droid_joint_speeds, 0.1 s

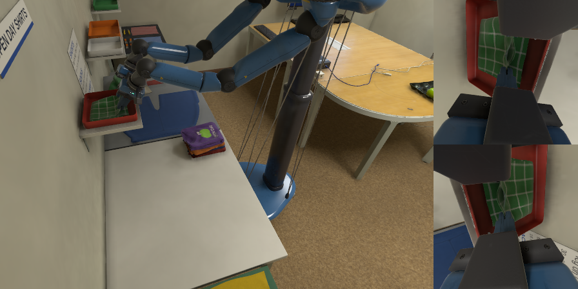R joints -11 50 59 6 -72 -85, 807 -48 401, 56 21 -80, 81 5 58, 2. L joints -12 50 59 7 -71 -85, 808 42 400, 57 -23 -79, -81 4 -59, 2. Torso joints 837. Base. Camera 729 1022 1023, -25 -69 -68, -95 32 3

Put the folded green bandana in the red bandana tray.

[-0.02, 0.00, -0.06, -0.02, -0.05, -0.01, 1.00, 0.03, 0.04, -0.16, 0.11, -0.05, 0.01, 1.00, 0.000, 0.000, 0.000, 0.00]
